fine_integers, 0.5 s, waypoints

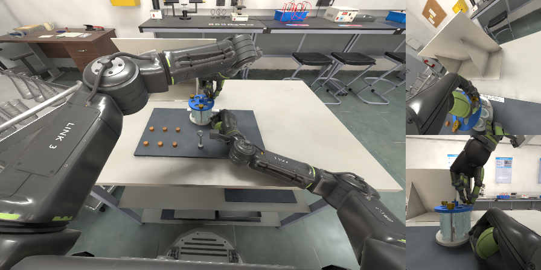R 547 -19 876, 62 54 -57, 78 -32 54, 0, tips 21 44 81, 17 50 125, 6 43 74, -10 41 66, -22 39 60. L 596 -11 963, 7 6 -100, -77 -63 -9, 7, tips 16 -35 124, 24 -55 125, 5 -59 125, -10 -40 59, -21 -39 54. Base. Head 2 48. Camera 95 4 1275, 67 3 -74, 4 -100 0
54726,-1876,87574,-20934,-18326,-14555,0,2128,4426,8055,1674,5049,12522,609,4331,7399,-991,4058,6577,-2228,3859,5999,59613,-1065,96323,-27625,13112,-556,713,1626,-3498,12392,2363,-5481,12495,526,-5941,12479,-963,-3976,5917,-2101,-3943,5355,0,0,0,410,8383

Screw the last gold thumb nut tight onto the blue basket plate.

54812,-1833,86981,-20971,-18309,-14389,27,2122,4461,8050,1579,5150,12523,608,4331,7390,-1000,3980,6629,-2222,3866,6064,59684,-923,96267,-17758,25320,-1036,0,1526,-4998,11892,2201,-4834,12253,527,-5095,12100,-1008,-4110,5658,-2105,-4051,5126,10,-6,-1,404,8381
